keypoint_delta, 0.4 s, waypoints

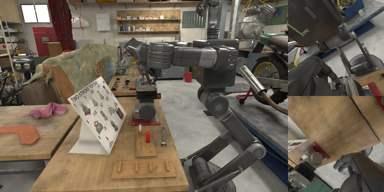R -13 235 1340, 24 0 -97, -2 100 -1, 66, tips 15 6 124, 24 87 125, 6 88 126, -10 40 66, -21 39 59. L 41 248 966, -1 100 1, -98 0 -21, 0, tips 14 -36 124, 16 -57 126, 7 -45 63, -10 -43 56, -22 -42 51. Base. Camera 499, -1 33 94, 100 2 0

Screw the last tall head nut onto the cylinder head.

R500500500500495500500504500t499499500m500500500r500500499l500500500 L499499500505500516497500483t502487496i502515494m500500500r500501500l500500500
